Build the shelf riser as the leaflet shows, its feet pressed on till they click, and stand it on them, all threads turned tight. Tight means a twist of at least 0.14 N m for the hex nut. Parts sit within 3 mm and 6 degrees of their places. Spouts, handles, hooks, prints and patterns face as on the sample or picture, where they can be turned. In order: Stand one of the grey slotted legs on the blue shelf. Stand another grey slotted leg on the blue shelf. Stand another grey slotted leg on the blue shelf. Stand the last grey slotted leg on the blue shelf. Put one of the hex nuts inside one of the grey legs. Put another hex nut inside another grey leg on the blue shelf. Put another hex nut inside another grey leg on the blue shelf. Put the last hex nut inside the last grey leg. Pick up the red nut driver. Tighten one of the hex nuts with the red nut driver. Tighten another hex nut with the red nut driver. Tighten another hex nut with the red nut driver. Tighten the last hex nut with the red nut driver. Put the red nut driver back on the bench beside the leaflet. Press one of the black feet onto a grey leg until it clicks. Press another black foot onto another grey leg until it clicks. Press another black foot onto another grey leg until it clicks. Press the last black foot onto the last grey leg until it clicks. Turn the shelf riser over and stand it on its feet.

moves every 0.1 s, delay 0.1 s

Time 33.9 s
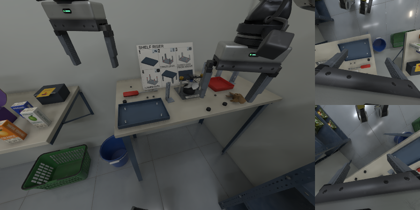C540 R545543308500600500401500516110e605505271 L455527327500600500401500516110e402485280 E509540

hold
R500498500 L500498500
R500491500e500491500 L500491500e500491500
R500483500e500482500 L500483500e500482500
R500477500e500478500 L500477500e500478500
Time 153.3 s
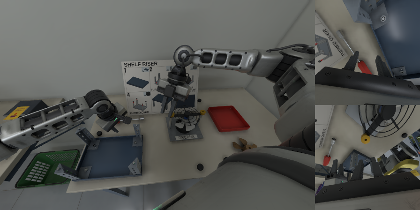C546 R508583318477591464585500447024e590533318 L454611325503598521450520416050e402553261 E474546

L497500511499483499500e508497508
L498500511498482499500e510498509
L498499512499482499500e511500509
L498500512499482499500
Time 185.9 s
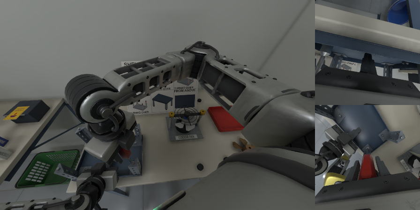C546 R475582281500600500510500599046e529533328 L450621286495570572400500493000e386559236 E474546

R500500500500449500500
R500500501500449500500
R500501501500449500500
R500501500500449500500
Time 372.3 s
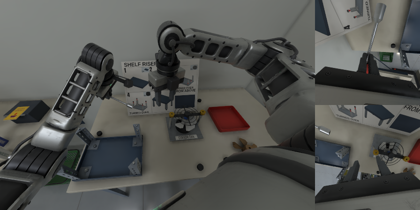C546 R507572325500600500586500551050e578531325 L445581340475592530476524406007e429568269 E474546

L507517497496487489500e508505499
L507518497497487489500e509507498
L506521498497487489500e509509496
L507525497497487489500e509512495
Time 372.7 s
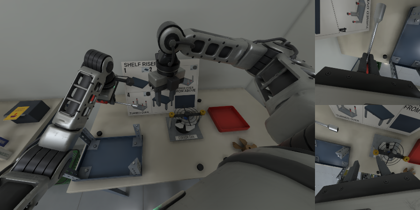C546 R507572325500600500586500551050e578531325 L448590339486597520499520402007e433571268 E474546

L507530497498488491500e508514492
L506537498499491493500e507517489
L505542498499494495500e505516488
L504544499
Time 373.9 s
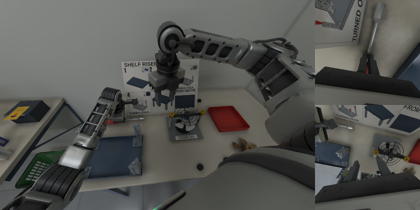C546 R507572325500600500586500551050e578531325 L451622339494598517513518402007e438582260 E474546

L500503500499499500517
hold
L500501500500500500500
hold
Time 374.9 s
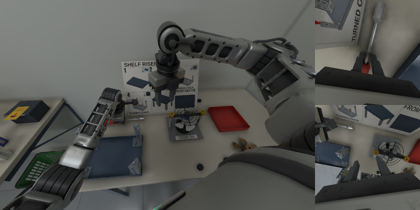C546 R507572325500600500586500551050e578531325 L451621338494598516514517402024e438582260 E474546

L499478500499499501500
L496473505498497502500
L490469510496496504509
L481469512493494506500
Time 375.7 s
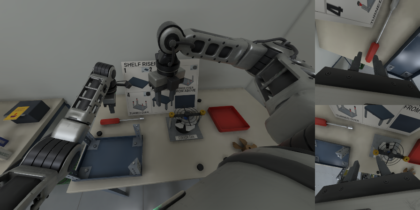C546 R507572325500600500586500551050e578531325 L437601340478598500527506404033e435567271 E474546

L480508477495494507500e474505490
L484511476496495507500e463497491
L485515472495494507500e460493489
L487520466494493507500e465493488
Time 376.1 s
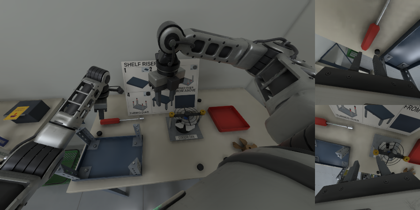C546 R507572325500600500586500551050e578531325 L427604330468594491536503407033e421566267 E474546

L492518471495494505500e476496490
L495512481496496504500e488498494
L498507490498498502500e495499498
hold
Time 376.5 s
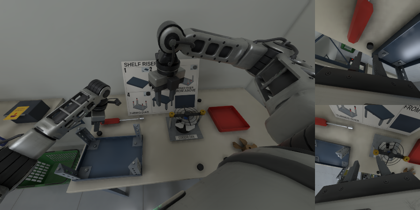C546 R507572325500600500586500551050e578531325 L424611319461590482543500410033e414565264 E474546

hold
hold
hold
L500503500
L500508500
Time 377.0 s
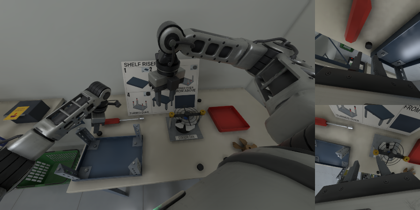C546 R507572325500600500586500551050e578531325 L424612319462591482543500410033e414565264 E474546

L500514500
L499517500
L499518500
L500516500
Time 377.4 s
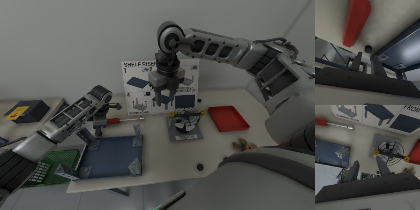C546 R507572325500600500586500551050e578531325 L423618319462591482543500410033e415568263 E474546

L500511500
L500507500
hold
L500501500
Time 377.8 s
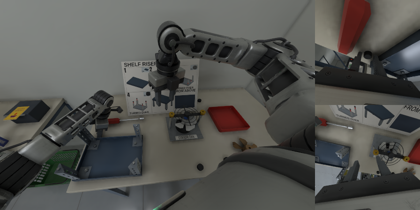C546 R507572325500600500586500551050e578531325 L424622319462591482543500410033e416569262 E474546

L500500500500500500467
hold
hold
hold
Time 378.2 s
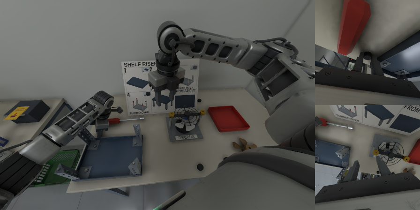C546 R507572325500600500586500551050e578531325 L424622319462591482543500410023e416569262 E474546

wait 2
L500496500
L499490500
L498479502500502500500
L497469504500503500500e491485505
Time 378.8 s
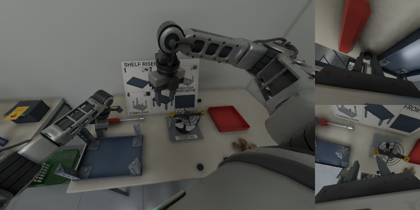C546 R507572325500600500586500551050e578531325 L423618319462591482542500409023e415568263 E474546

L495460504500505500500e484473507
L494454502500506500500e481466507
L494453497500506499500e478461504
L495455490499506499500e476459499
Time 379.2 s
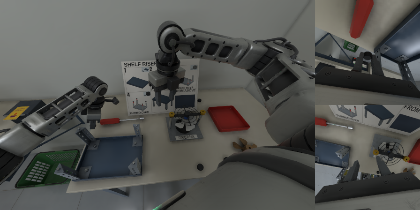C546 R507572325500600500586500551050e578531325 L421598319461591486534501406023e406553265 E474546

L496459481499507500500e473460491
L496465472500507500500e472464485
L498473463500506500500e473471480
L500481458499506500500e475474477
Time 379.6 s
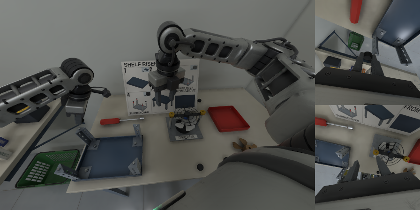C546 R507572325500600500586500551050e578531325 L419584310459591490525501403023e394538259 E474546

L501489455499506500500e476471475
L502495453499506500500e479470474
L504500453499506500500e484472476
L505502455500506499500e488473477
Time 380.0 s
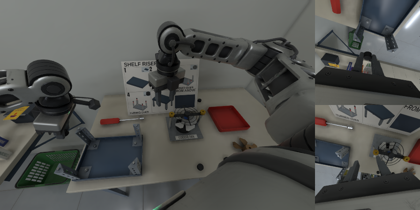C546 R507572325500600500586500551050e578531325 L420580287458590495514500401023e385525248 E474546

L505504460499505499500e493477482
L505504468499504500500e495479487
L503504479500503500500e500485493
L502502488e499491495
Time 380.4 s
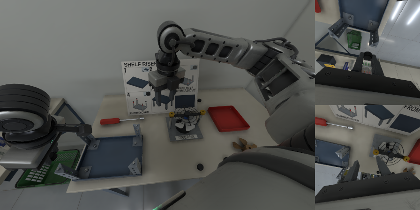C546 R507572325500600500586500551050e578531325 L422581273458591497507500400023e383516242 E474546

L501501495e501497499
hold
hold
hold
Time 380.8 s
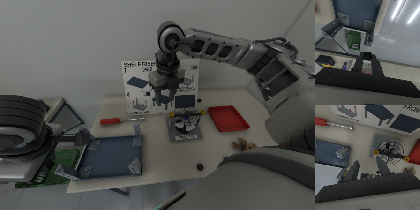C546 R507572325500600500586500551050e578531325 L422581272458591497507500400023e383515241 E474546

L500503500
L500506500
L500510500
L500514500
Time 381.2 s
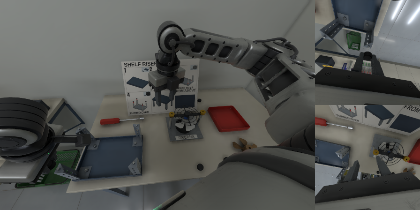C546 R507572325500600500586500551050e578531325 L422584272458591497507500400023e383517242 E474546

L500514500
L501512500
L501510500
L500507501
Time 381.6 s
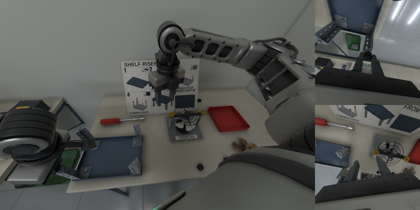C546 R507572325500600500586500551050e578531325 L423590272458591497507500400023e383520243 E474546

L499504500
L499504500
hold
hold
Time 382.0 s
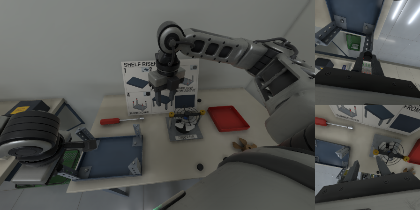C546 R507572325500600500586500551050e578531325 L422590272457590497507500400023e383520244 E474546

L499501500
L499499500
hold
L499499500
L499500500
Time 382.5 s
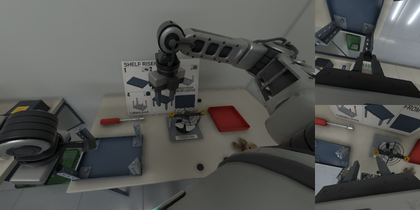C546 R507572325500600500586500551050e578531325 L422589272458591497507500400023e383520243 E474546

L499501500
L500503500
L500503500
L500502500
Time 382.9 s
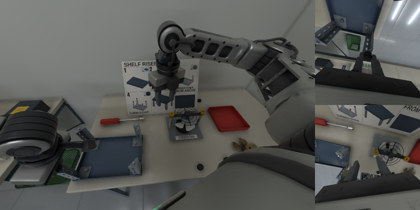C546 R507572325500600500586500551050e578531325 L422590272458591497507500400023e383521243 E474546

hold
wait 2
L500501500
L500503500
L500505500
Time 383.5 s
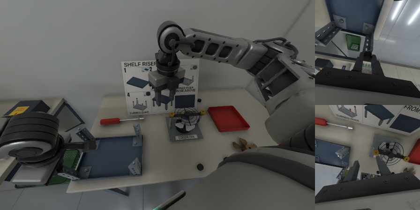C546 R507572325500600500586500551050e578531325 L422591272458591497507500400023e383521243 E474546

L500505500
L500507500
L500509500
L500511500
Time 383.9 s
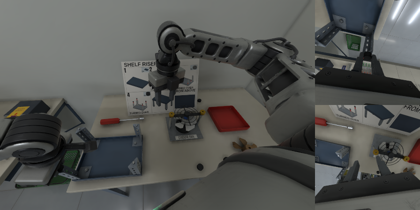C546 R507572325500600500586500551050e577531325 L422592272457590497507500400023e383522244 E474546

L500512500
L500512500
hold
hold
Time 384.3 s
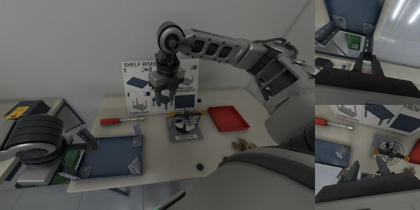C546 R507572325500600500586500551050e577531325 L422592272456590497507501400023e383522244 E474546

hold
L500507501
L500504501
L500502501
L500499501e501496499
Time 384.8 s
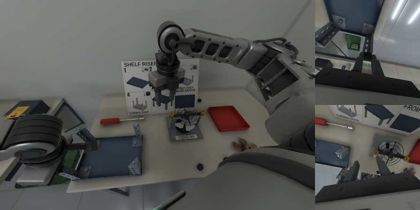C546 R507572325500600500586500551050e578531325 L422592272457590497507500400023e383522244 E474546

L500498501
L500497501
hold
hold
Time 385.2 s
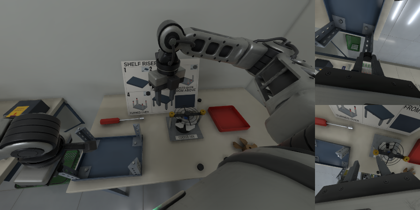C546 R507571325500600500586500551050e578531325 L422592272458591497507500400023e383521243 E474546

R505503497499501500500 L501498500
R512507493498503500492 L501499500500500500519
R521512488496505500500
R529517484495507500500 L501500499
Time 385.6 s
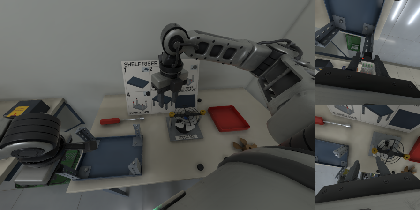C546 R512574322500600497588502548042e583532322 L422591272458591497507500400042e383521243 E474546

R533520482494509500500
R536521480493509499500
R537521480493509499500 L500498500
R537521480493510499500 L500495500
